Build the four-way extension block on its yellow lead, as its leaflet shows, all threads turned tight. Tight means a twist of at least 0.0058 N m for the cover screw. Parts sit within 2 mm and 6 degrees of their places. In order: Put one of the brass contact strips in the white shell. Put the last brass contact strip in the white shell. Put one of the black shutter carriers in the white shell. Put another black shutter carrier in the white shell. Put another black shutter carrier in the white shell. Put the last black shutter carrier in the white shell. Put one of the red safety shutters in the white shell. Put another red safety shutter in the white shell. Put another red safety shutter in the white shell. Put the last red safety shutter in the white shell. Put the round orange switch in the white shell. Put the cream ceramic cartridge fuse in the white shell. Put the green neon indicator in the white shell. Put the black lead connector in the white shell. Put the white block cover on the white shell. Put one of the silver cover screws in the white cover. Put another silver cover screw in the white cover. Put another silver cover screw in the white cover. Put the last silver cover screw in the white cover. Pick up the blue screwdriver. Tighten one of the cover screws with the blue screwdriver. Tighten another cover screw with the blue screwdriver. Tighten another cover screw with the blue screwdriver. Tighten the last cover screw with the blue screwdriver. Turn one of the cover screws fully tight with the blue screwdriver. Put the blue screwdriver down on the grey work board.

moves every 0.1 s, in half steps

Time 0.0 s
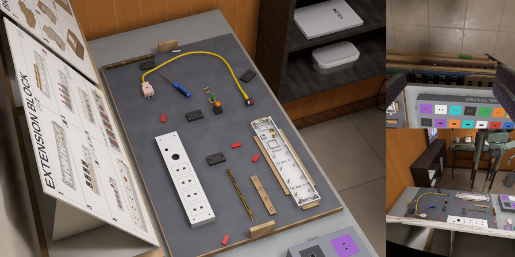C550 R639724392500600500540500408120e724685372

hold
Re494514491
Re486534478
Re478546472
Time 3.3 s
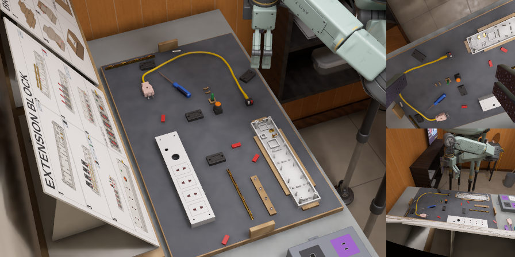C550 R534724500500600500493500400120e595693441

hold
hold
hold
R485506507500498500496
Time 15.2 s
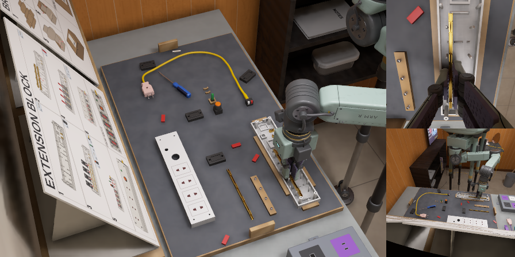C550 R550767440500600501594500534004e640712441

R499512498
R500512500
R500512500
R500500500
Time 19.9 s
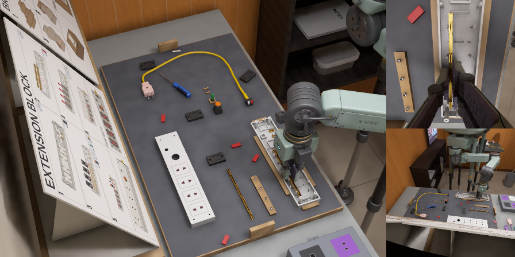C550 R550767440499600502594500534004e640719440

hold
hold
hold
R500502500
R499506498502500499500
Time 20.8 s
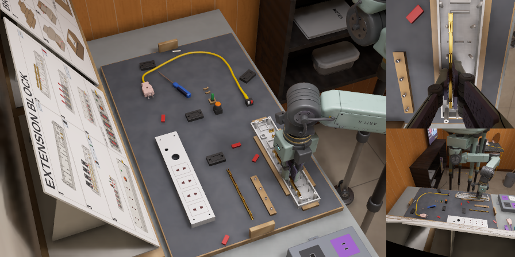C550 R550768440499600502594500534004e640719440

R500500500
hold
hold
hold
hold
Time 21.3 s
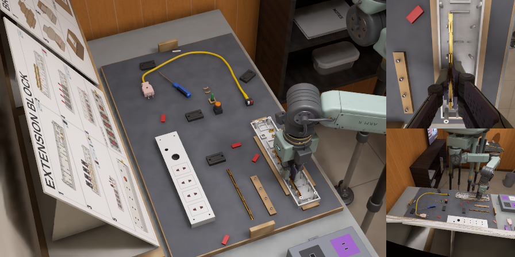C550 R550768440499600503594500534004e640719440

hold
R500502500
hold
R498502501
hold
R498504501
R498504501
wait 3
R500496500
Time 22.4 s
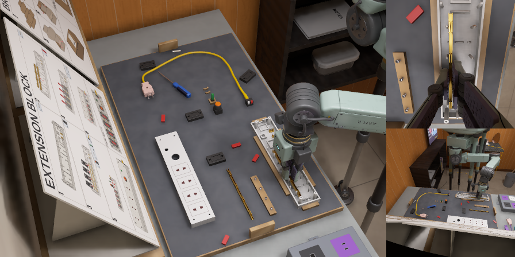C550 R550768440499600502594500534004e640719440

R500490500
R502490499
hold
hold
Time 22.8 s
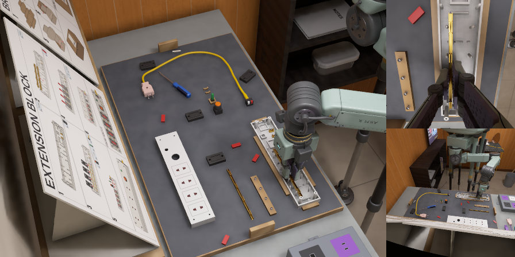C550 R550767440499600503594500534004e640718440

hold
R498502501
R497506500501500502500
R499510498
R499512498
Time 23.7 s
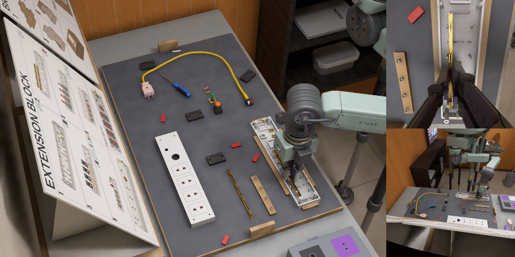C550 R550768440499600504594500534004e640719440

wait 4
R499502498
hold
R500504500
hold
R498504501
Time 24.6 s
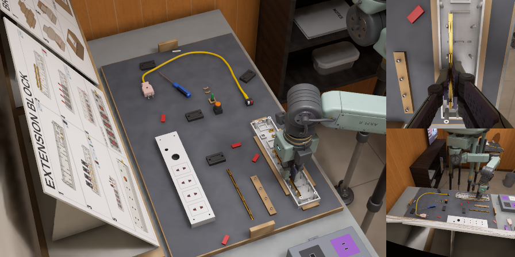C550 R550768439499600503594500534004e640719440

hold
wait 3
R500498500
R497490500
R499490498
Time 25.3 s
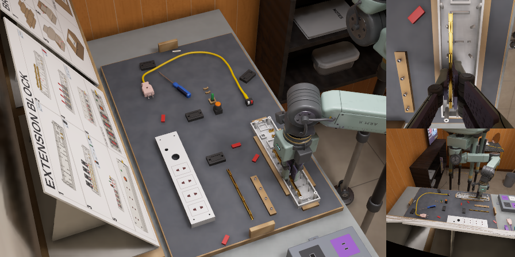C550 R549767439499600504594500534004e640719440

hold
hold
hold
R498502501
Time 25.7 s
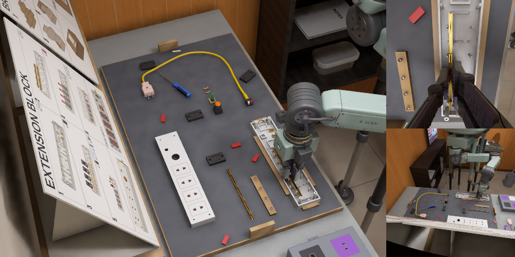C550 R550767439499600504594500534004e640718440

R498506501
R501508502
R501510502
R503510503
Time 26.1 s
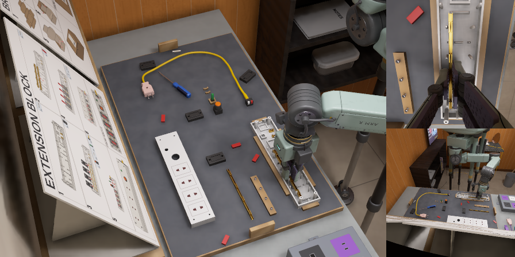C550 R550768440498600503594500534004e640719440

R500500500
hold
hold
hold
hold
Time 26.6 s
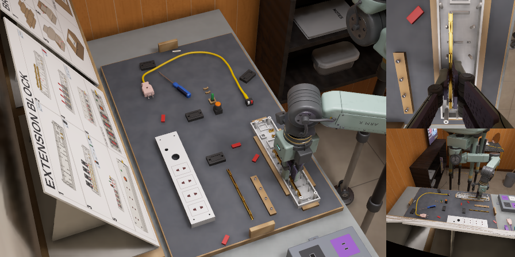C550 R550768440499600504594500534004e640719440

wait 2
R500502500
R501502502
R503504503499500498500
Re499512498
R503504503
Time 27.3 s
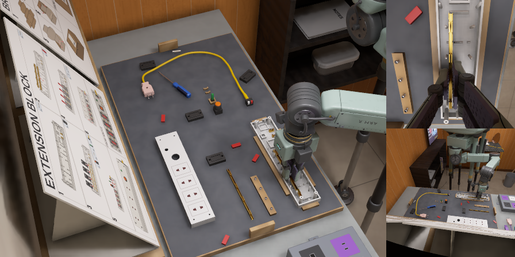C550 R550768440499600502594500534004e640720440

R501504502e500516500
R500504500
hold
hold
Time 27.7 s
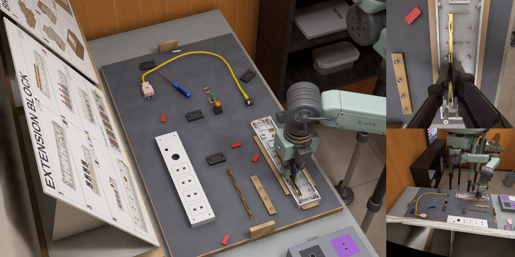C550 R550768440499600502594500534004e640721440

R500498500
R500492500503500500500
R499490498
R500492500
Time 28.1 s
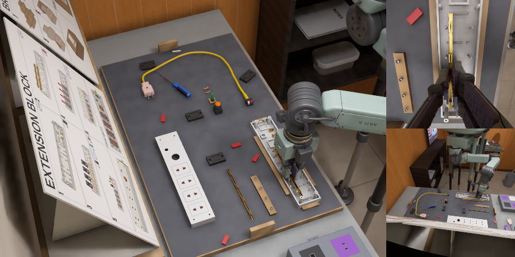C550 R550767440499600504594500534004e640721440

R500496500
hold
hold
hold
R500502500
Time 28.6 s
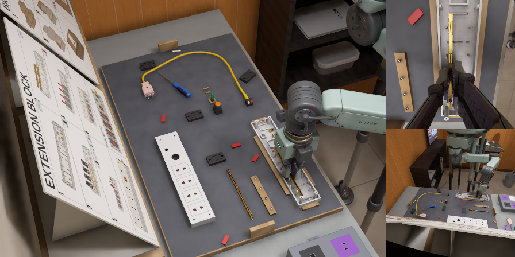C550 R550767440499600504594500534004e640721440

R503506500501498502500e503520500
R503510500
R503512500
R500510500
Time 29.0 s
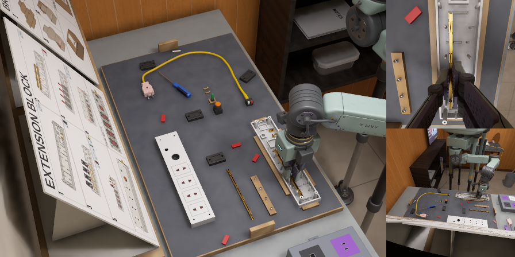C550 R550769440498600504594500535004e640724440

R500512500
R500508500
R500500500
hold
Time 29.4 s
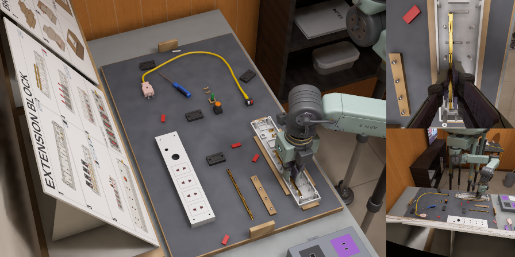C550 R550769440498600504594500535004e640724440

hold
hold
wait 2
R500500500500500500510
R500500500500500500503
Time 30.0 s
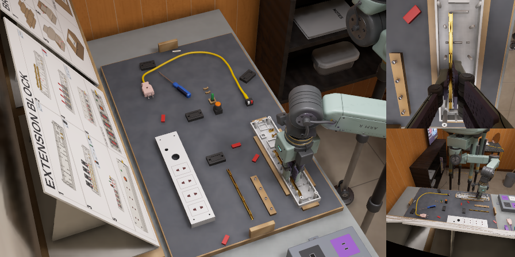C550 R550769440498600504594500535006e640724440

hold
hold
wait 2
R500486500
R497470500
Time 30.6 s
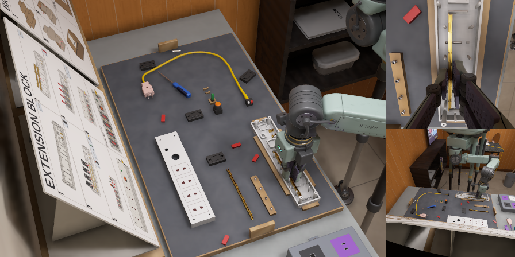C550 R550768440498600504594500535008e640724440

R482452494e483446495
R463450486499500498505e465428492
R438466478497500500500
R416486470497500500510
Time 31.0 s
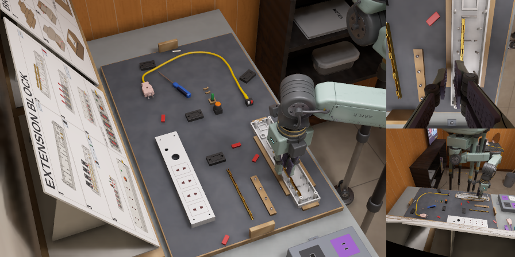C550 R543759438499600503594500535013e633713438

R407498464496502498500
R408502466494502499500
R419512470
R433524474496500501500
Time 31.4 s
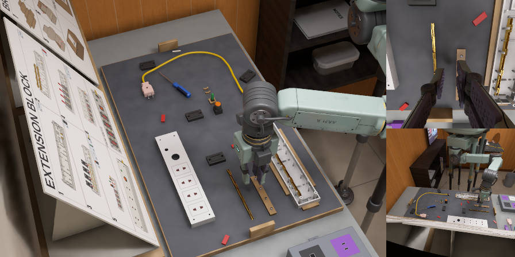C550 R525760431500600501594500534019e614711435

R461534483
R485532494
R499520498
hold
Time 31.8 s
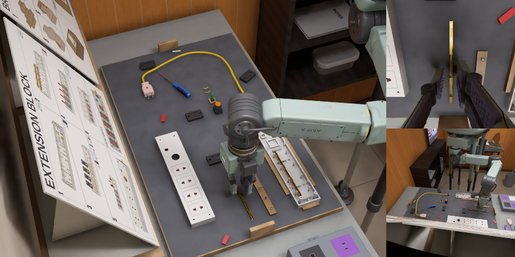C550 R520766429500600500594500534019e609714435

hold
hold
R500510500
R501518502
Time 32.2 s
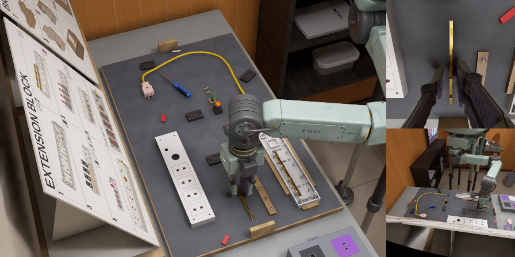C550 R520767429500600500594500534019e610714435

R501522502
R500518500
R500512500
hold
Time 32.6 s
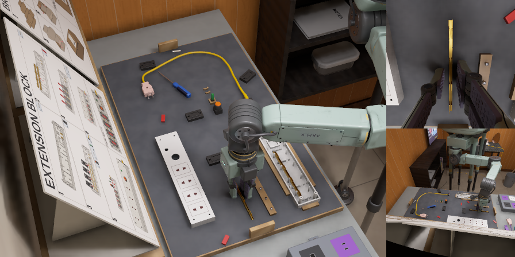C550 R520770429500600500594500534019e610716435

hold
R500500500500500500481
hold
hold
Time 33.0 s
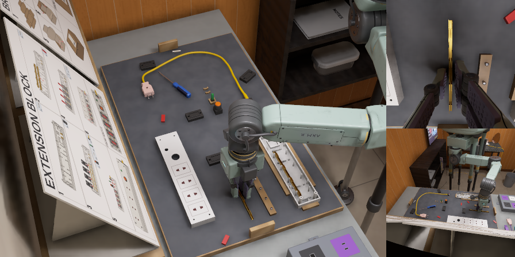C550 R520770429500600500594500534009e610716435

hold
hold
hold
hold
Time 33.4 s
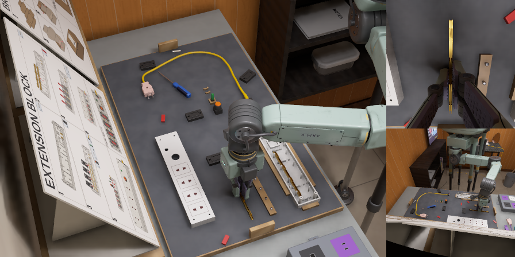C550 R520770429500600500594500534004e610716435

hold
hold
hold
Re499516498
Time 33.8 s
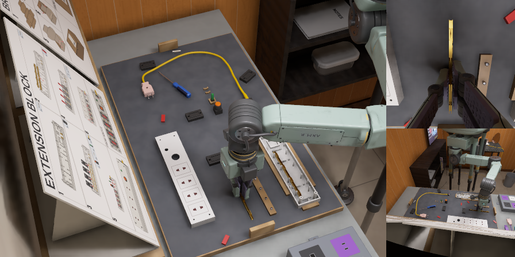C550 R520770429500600500594500534004e610716435

Re493542498
hold
hold
hold
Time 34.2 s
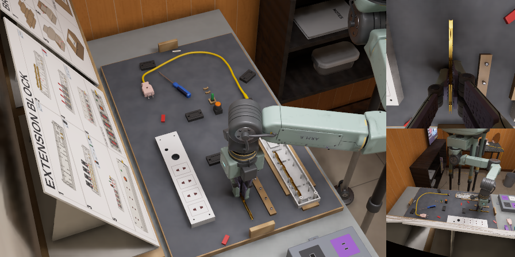C550 R520770429500600500594500534004e609721434

hold
R500482500
R502464499500496500500
R511448504500472500500
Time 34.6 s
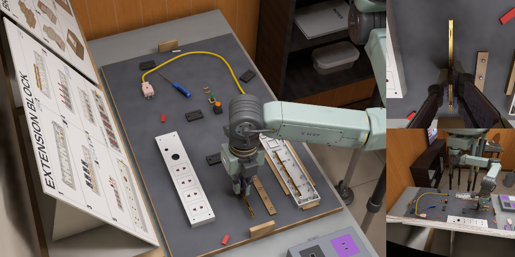C550 R520765429500600500593500537004e609719435

R520448509500444500500e502526499
R531460513500420500500e517530499
R537484514502406499500
R538496515502402499500
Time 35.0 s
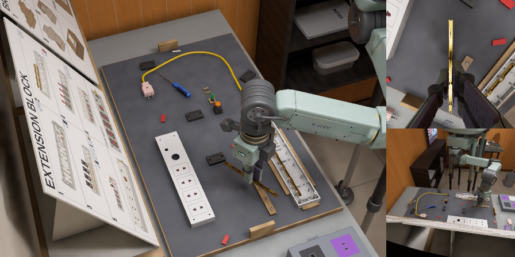C550 R527759432500600500557500582004e613721435

R537498517500400500500
R538500515500400500500
R538500515502400499500
R538500515502400499500
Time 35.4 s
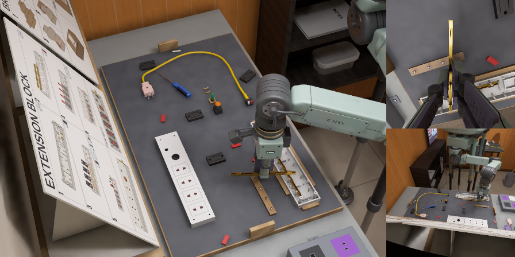C550 R534758435500600500489500599004e621721435

R537498517502400499500
R538498515500400500500
R538498515500402500500
R537500517500402500500e538500508
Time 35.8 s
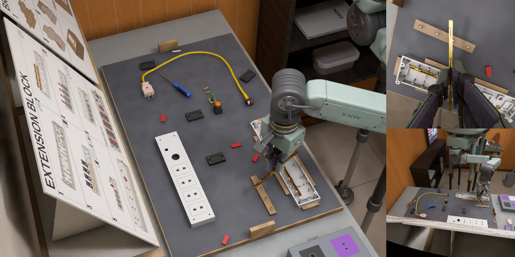C550 R543758438500600500426500567004e629719437

R537500517502400499500
R538500515502400499500
R538500515500402500500
R535504515500402500500e536504512
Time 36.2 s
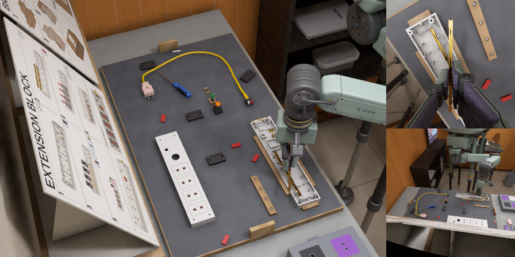C550 R550758442500600500400500503004e637718439

R531512513500414500500
R523526510502440499500
R511530504502470499500
R504524502
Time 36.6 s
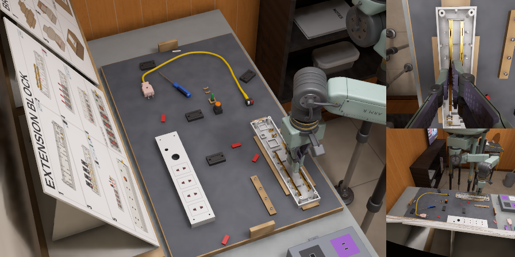C550 R554762444501600500405501468004e642720441

R500496500500502500500
hold
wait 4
R498500501 B500500501
R495500504 B500500503
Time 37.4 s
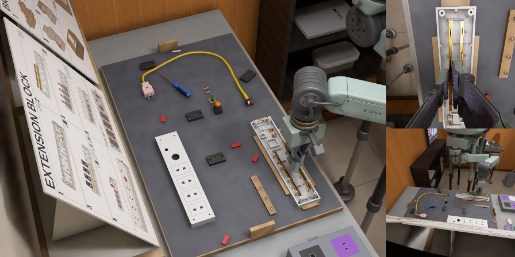C550 R554762444501600500405501468004e642720441

R492500509500502500500 B499500506
R489500512500504500500 B499500508
R487500516500504500500 B499500510
R485500520500504500500 B499500512
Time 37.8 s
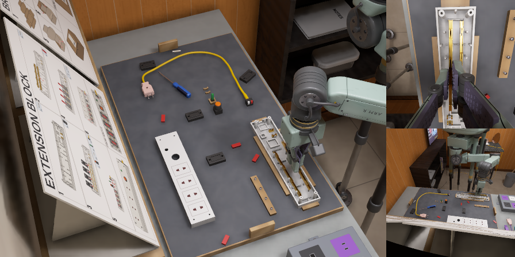C550 R554762444501600500405501468004e642719439

R481500522500506500500 B499500515
R479500526500508500500 B498500517
R477500529501508502500 B498500518
R476500532501508502500 B498500519
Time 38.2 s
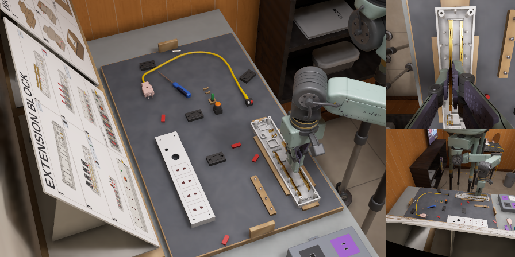C550 R554762444500600500405500468004e642719437

R474500533500508500500 B498500521
R472500534500508500500 B498500523
R473500535500508500500 B498500524
R473500536500510500500 B498500524
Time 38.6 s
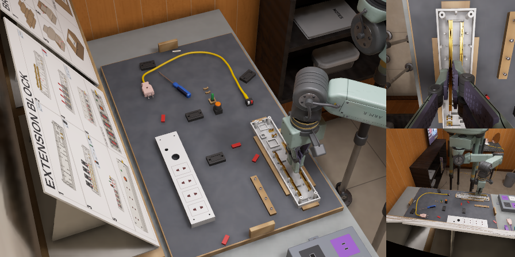C550 R554762443501600500405500468004e642718433

R471500536500510500500 B498500524
R470500536501510502500 B498500524
R470500537501510502500 B497500524
R469500539500510500500 B497500524
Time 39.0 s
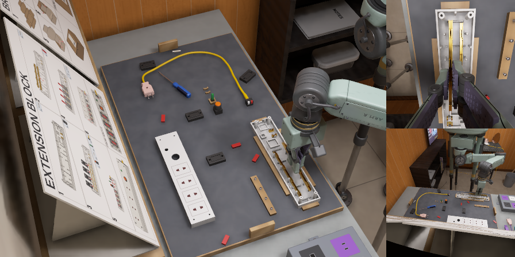C550 R554762443500600500405500468004e642716428

R472500537500508500500 B498500523
R472500534502508499500 B498500523
R473500532502508499500e464502488 B498500522
R475500531500508500500e466500489 B498500521
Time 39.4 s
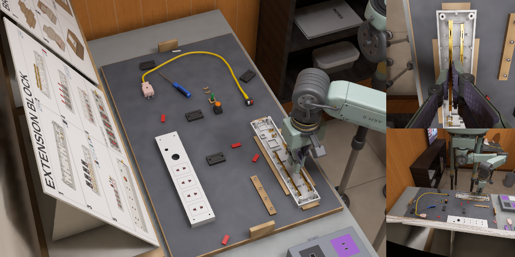C550 R554762443501600500406501467004e641715424

R476500530500508500500e467498490 B498500520
R478500526500506500500e468498491 B498500518
R480500525500506500500 B498500516
R483500522501506502500 B499500514
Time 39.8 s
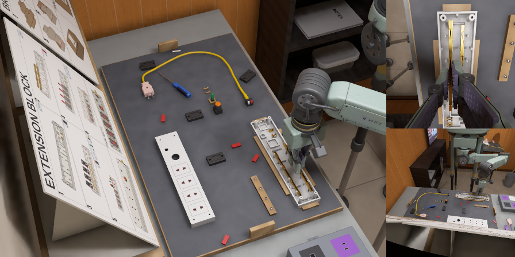C550 R555762443501600500406501467004e641715421

R485500518500506500500 B499500512
R488500513 B499500510
R491500512500502500500 B499500508
R494500506 B500500505
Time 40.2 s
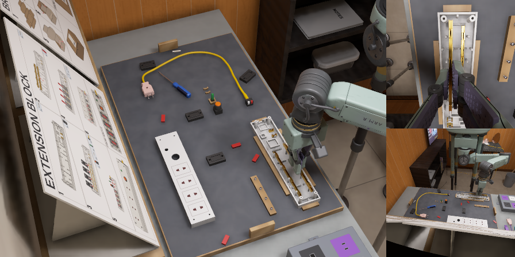C550 R555762442501600500406501467004e641714419

R497500503
hold
hold
hold
hold
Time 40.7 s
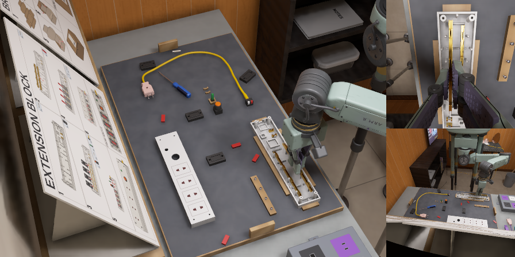C550 R555762442500600500406501467004e641714419

R500504500
R499508503
R499512503
R499510503
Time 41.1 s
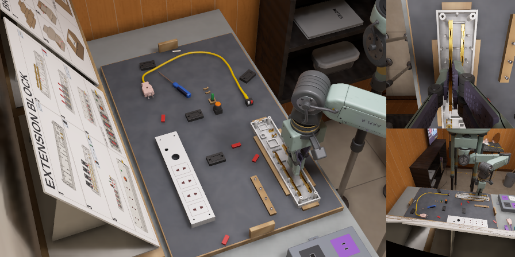C550 R554764443501600500406501467004e640715419

R499510503
R499510504498498501500
R499510504
R499510503
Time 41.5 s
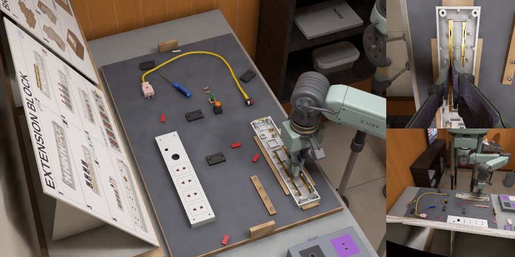C550 R554766443500600499406500466004e640716418

R498510501
R500510500
R501510502
R501512502
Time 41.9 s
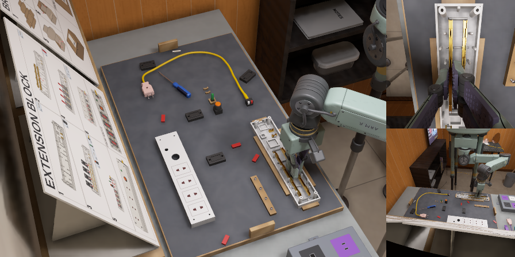C550 R554768444500600499406500466004e640717418

R500510500
R499510498
hold
R500500500
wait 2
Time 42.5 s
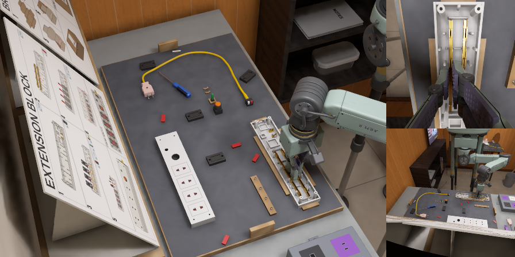C550 R554769444500600500406500466004e640717418

hold
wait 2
R500500500500500500510
R500500500500500500503
hold
